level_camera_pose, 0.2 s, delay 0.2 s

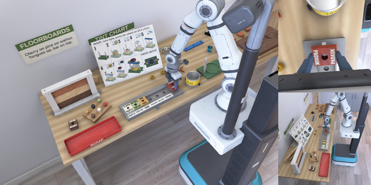R 99 1067 1033, 0 100 0, 49 1 -87, 57. Base. Camera 1119, -8 73 68, 99 10 0
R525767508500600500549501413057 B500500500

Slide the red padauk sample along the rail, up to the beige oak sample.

R525769508500600500549500413047
